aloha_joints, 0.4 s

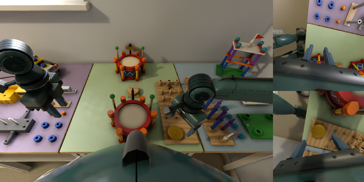R joints 78 52 -96 128 75 -83 -43, 336 -176 98, 0 -1 -100, 87 50 -1, 86. L joints 108 70 -110 129 93 -84 -32, 345 269 189, 0 0 -100, 100 -2 0, 36. Torso joints 369. Base. Head 0 48. Camera 108 0 547, 67 0 -74, 0 -100 0
[1.891, 1.214, -1.925, 2.258, 1.622, -1.458, -0.567, 0.32, 1.365, 0.902, -1.680, 2.227, 1.303, -1.444, -0.744, 0.78, 0.369, 0.000, 0.000, 0.000, 0.000, 0.838]

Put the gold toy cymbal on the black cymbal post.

[1.891, 1.214, -1.925, 2.258, 1.621, -1.458, -0.567, 0.32, 1.268, 0.878, -1.737, 2.166, 1.174, -1.362, -0.747, 0.78, 0.369, 0.000, 0.000, 0.000, 0.000, 0.838]
